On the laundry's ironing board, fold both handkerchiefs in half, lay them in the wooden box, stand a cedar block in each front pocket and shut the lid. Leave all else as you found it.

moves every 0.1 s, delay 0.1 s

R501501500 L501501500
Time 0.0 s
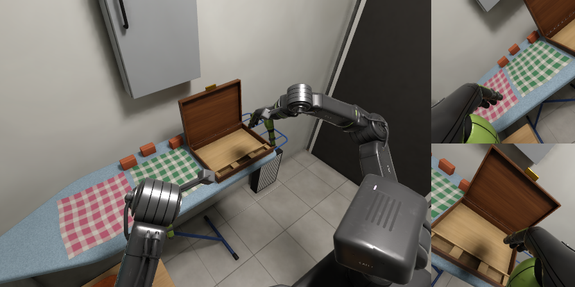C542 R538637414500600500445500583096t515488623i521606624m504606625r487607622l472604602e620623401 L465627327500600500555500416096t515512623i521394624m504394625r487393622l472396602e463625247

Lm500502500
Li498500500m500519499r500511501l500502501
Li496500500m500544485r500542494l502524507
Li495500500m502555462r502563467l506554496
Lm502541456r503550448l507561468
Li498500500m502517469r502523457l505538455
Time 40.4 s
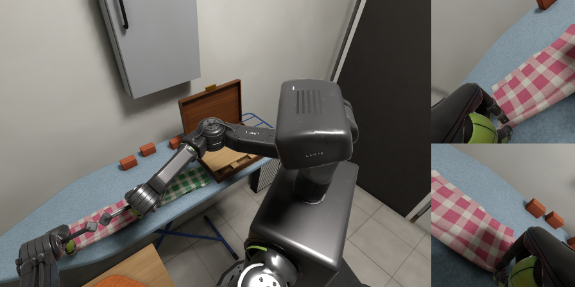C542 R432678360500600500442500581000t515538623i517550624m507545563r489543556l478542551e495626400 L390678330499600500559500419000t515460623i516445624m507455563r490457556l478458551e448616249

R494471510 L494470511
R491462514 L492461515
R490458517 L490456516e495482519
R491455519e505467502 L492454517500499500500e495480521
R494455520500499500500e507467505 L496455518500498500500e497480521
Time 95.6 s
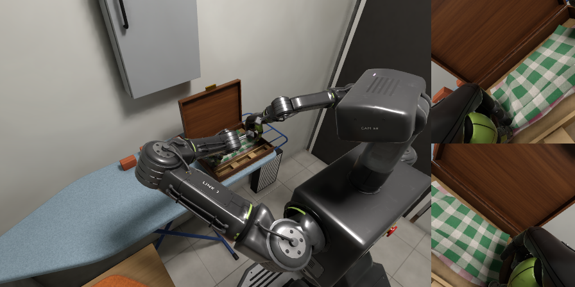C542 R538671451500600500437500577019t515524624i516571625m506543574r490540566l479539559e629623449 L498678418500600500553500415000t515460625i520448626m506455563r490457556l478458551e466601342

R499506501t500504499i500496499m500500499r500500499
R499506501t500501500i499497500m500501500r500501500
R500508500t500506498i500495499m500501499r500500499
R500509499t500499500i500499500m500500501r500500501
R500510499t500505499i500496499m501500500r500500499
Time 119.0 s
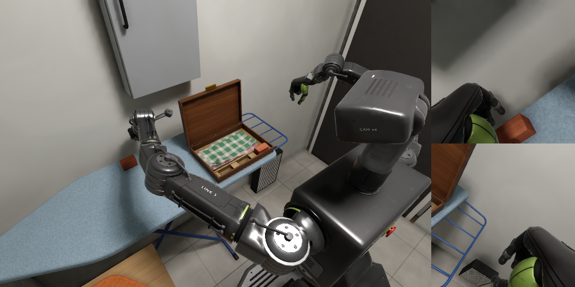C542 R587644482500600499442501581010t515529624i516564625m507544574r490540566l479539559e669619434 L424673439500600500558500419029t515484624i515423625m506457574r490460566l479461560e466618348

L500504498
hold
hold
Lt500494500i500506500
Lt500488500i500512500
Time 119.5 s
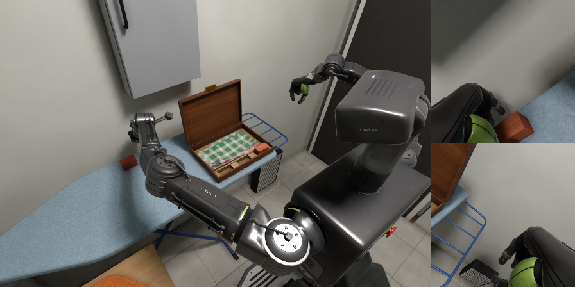C542 R587644482500600499442501581010t515529624i516564625m507544574r490540566l479539559e669619434 L424675439500600500558500419028t515483624i515424625m506457574r490460566l479461560e466618348

Lt500488500i500512500
Lt500489500i500511500
Lt501498499i501503499
Lt501492497i502509497m500500498r500500498l500500498
Lt502485495i503515495m500500497r500500497
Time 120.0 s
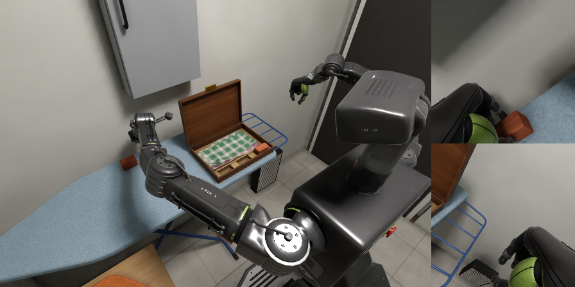C542 R587644481500600499442501581010t515529624i516564625m507544574r490540566l479539559e669619434 L424675439500600500558500419015t515475624i515434625m507457574r490460566l479461560e466618348

Lt501483495m500500497l501500497
Lt501483495i502516495m500500497r500500497
Lt501483496m500500497r500500497l501499497
Lm500500497r500500497
Lm500500497r500500497l500500498
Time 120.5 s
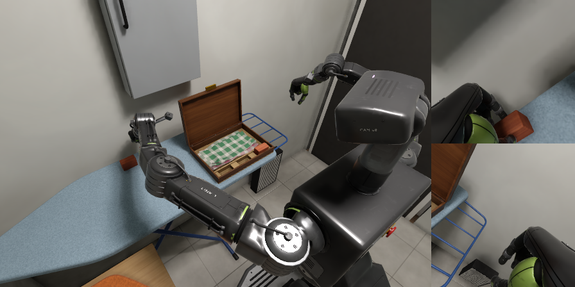C542 R587644481500600499442501581010t515529624i516564625m507544574r490540566l479539559e669619434 L424675439500600500558500419013t515474624i516434625m507457568r490460561l479460555e466618348

Lm500500497r500500497l500500498
hold
L500495499m500500497r499499498l500499498
L501488498
L502479498
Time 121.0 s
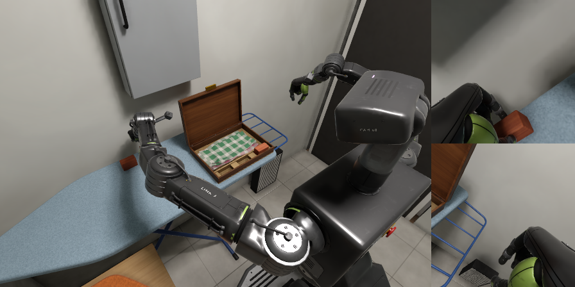C542 R587644482500600499442501581010t515529624i516564625m507544574r490540566l479539559e669619434 L424672439500600500558500419013t515474624i515434625m507457564r490459558l479460552e466617348

L503473496m500499499r500499499l500499499e501483498
L512474491e497478487
L521481485e493477477
L532490477t502484495r500499499l500499499e491476468
L541496471
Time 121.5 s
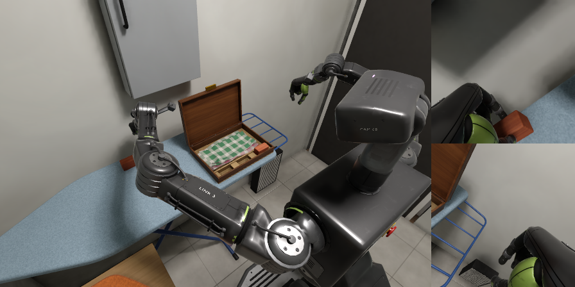C542 R587644482500600499442501581010t515529624i516564625m507544574r490540566l479539559e669619434 L432661433500600500558500419014t515474624i515434625m507456563r490458556l478458551e463606338

L546499469
L547501470
L547501471
L548501474e501487480
L550501482
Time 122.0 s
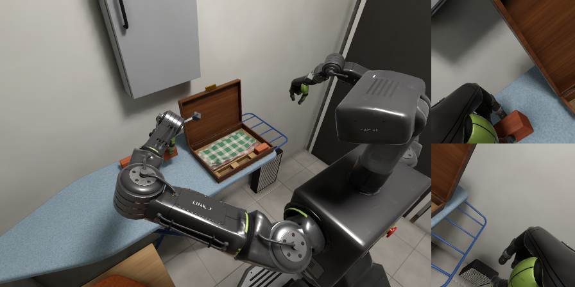C542 R587644481500600499442501581010t515529624i516564625m507544574r490540566l479539559e669619434 L457660417500600501558501419014t515474624i515434625m507456563r490458556l478458551e460598321

L551501490
L554500499
L555500504
L555501506e514484528
L556501505500500500500
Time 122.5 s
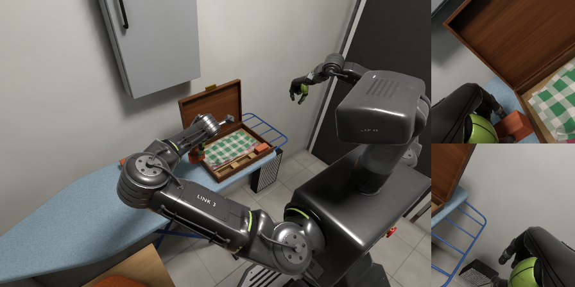C542 R587644482500600499442501581010t515529624i516564625m507544574r490540566l479539559e669619434 L486660415500600500558500419014t515474624i515434625m507456563r490458556l478458551e464592328

L556501505
L555501505
L552502506e525488535
L550503506e527489534
L545505508e526494532
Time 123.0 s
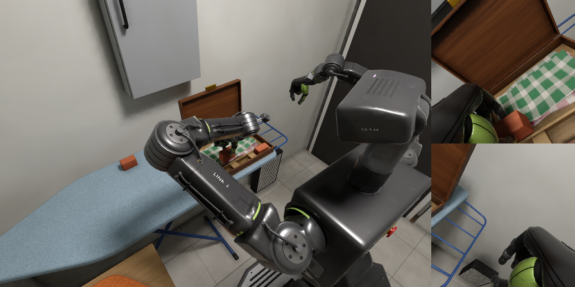C542 R587644482500600499442501581010t515529624i516564625m507544574r490540566l479539559e669619434 L515661417500600500558500419014t515474624i515434625m507456563r490458556l478458551e477586347

L538507509e524499529
L527506507
L517504504
L507503501
L502502500
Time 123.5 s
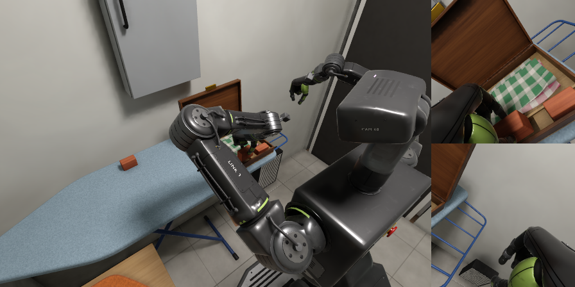C542 R587644482500600499442501581010t515529624i516564625m507544574r490540566l479539559e669619434 L528663421500600499558499419014t515474624i515434625m507456563r490458556l478458551e485587356

L500501499
hold
hold
L498503500
L496507502
L497509501
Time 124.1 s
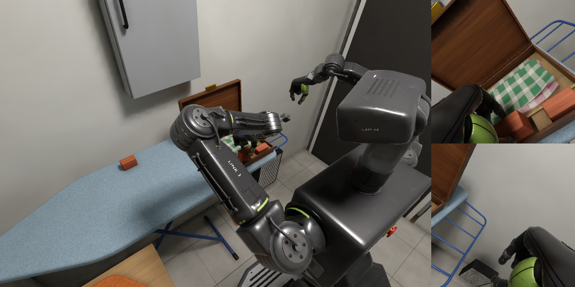C542 R587644481500600499442501581010t515529624i516564625m507544574r490540566l479539559e669619434 L528665421500600499558499419014t515474624i515434625m507456563r490458556l478458551e485588357

L500508499
L502506497
L502505496
L501505497
L500506498
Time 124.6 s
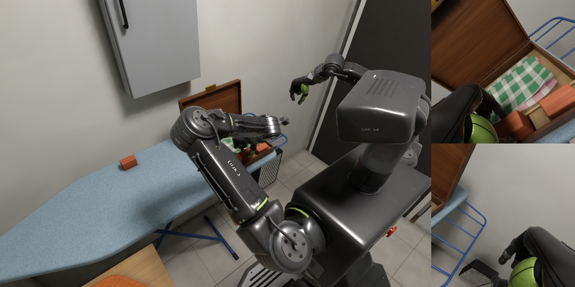C542 R587644481500600499442501581010t515529624i516564625m507544574r490540566l479539559e669619434 L528668421500600499558499419014t515474624i515434625m507456563r490458556l478458551e485589358

L500508499
L499508499
L499508500
L498508500
L498508500
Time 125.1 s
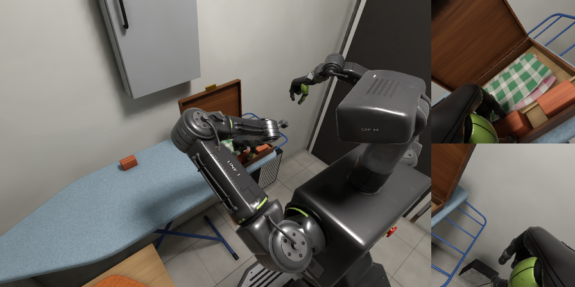C542 R587644481500600499442501581010t515529624i516564625m507544574r490540566l479539559e669619434 L528672421500600499558499419014t515474624i515434625m507456563r490458556l478458551e485592360

L499506499
L500504499
Le504496501
hold
hold
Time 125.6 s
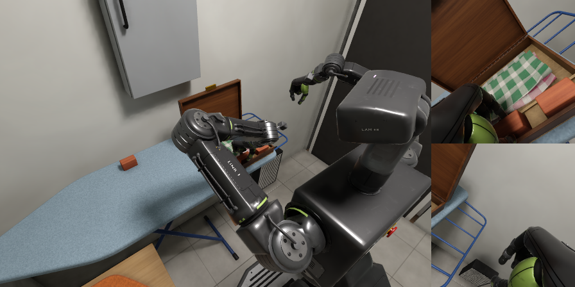C542 R587644481500600499442500581010t515529624i516564625m507544574r490540566l479539559e669619434 L528673422500600499558499419014t515474624i515434625m507456563r490458556l478458551e485592360

Lt502488498i502512497r500499500
Lt501496499i501504499r500499500
Lt500501500i500499500r500501500
Lt500503500i500497500r500501500
Lt500504500i500497500
hold
